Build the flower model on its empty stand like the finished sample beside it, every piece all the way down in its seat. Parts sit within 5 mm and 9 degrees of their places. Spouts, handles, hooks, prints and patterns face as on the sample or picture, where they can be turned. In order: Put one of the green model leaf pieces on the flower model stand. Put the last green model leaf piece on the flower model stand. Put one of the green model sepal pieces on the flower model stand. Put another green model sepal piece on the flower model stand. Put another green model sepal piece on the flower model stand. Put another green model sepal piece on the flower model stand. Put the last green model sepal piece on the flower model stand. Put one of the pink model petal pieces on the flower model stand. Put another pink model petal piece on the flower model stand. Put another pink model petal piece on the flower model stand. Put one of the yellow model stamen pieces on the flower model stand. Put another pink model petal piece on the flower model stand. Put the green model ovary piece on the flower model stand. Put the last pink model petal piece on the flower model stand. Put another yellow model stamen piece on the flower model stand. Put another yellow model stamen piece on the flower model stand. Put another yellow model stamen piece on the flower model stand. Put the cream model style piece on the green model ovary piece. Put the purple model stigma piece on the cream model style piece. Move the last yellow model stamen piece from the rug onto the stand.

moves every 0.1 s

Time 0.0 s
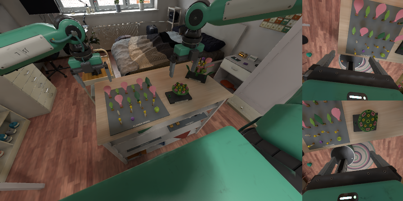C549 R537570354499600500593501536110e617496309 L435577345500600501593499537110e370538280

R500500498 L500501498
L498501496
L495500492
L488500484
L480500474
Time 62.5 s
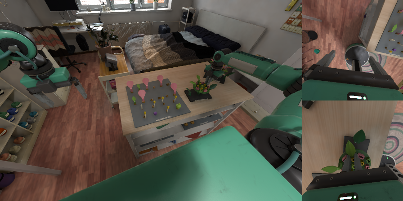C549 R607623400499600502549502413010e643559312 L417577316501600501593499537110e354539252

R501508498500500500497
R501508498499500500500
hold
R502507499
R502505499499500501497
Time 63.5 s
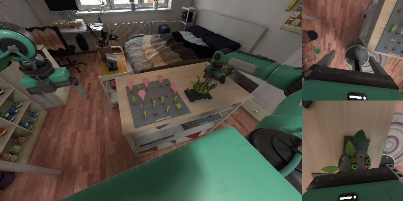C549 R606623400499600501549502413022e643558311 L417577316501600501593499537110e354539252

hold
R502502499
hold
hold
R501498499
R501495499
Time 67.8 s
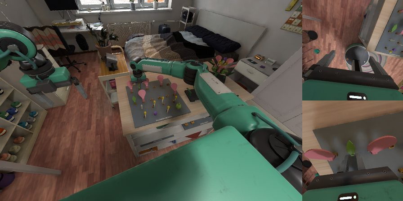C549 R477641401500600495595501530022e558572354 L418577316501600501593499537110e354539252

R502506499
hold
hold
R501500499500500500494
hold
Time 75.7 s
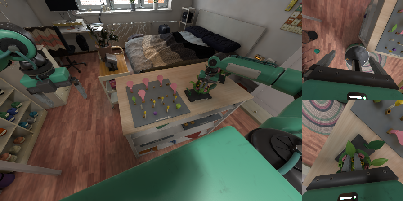C549 R592623385499600501409499542011e646558306 L417577316501600501593499537110e354539253

R502509499499500500497
R502509499500500500497
R501509499500500500500
R501508499
R501508499500500500497
R501508499500500500497
R501508499500500500497
R501508499500500500497
R501508499500500500497
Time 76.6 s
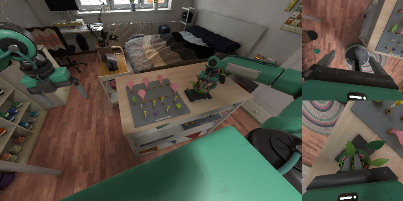C549 R592623385499600501409499542010e646558306 L417577317501600501593499537110e354539253

R501508499500500500497
hold
R501508499500500500497
hold
hold
R501505499500500500495
R501502499500500500512
R501501499
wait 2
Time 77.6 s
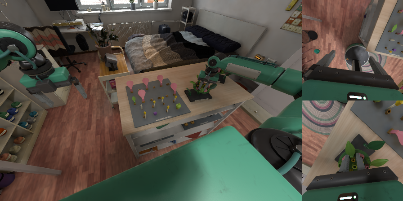C549 R592623384499600500409499542022e646558306 L417577316501600501593499537110e354539252

hold
hold
hold
R501500500
R501500500501500501478
hold
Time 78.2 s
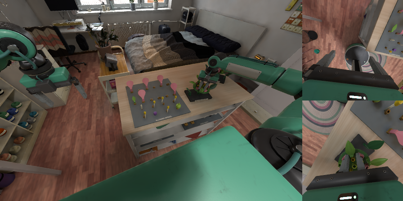C549 R592623384499600501409498542013e646558305 L417577316501600501593499537110e354539252

hold
R501501499
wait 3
R501504499
R501506499
R501509499
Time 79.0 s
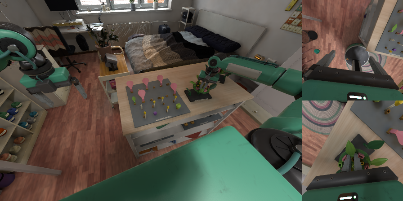C549 R592623384499600502409498542010e647558305 L417577316501600501593499537110e354539252

R501511499
R501512499
R501513499
hold
hold
hold
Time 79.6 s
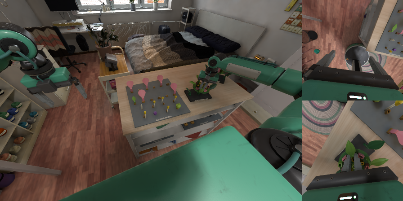C549 R592623385499600501409498542010e647558306 L417577317501600501593499537110e354539253

R501507499
R501503499500500500512
R501502499
hold
hold
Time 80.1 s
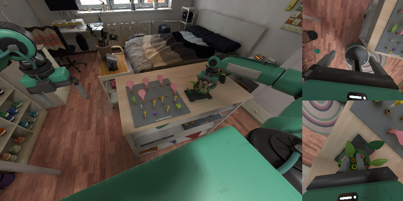C549 R591623384499600501409498542022e646558305 L417577316501600501593499537110e354539252

hold
hold
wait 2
R501500499
R501496499
R501489500
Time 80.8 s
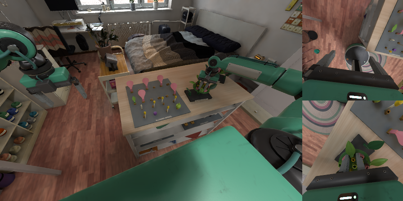C549 R591622384499600501409498542022e647558305 L417577316501600501593499537110e354539252

R498483499500502500500
R490479498500506500500
R481478497500512500500e490496518
R467483495500519500500e486497524
R455488493501526500500e481498531
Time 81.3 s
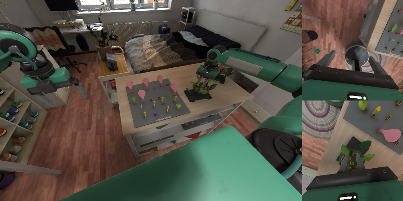C549 R583612383499600501418498558022e645557308 L417577316501600501593499537110e354539252

R445494492501532500500e475500537
R440497492500535500500e468499543
R437501490500537500500e463500545
R437501490500537500500e458500545
R438501490500537500500e455500544
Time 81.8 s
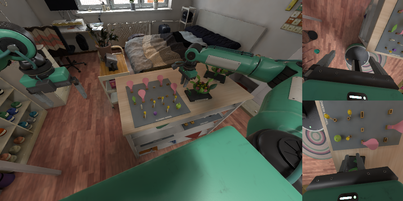C549 R550609378501600502468499595022e631556326 L417577316500600501593499537110e354539252

R438501490500537500500e450501543
R437503490500537500500e445502542
R437506490500537500500e442503539
R438513490500537500500e440505535
R438520490500537500500e435508532
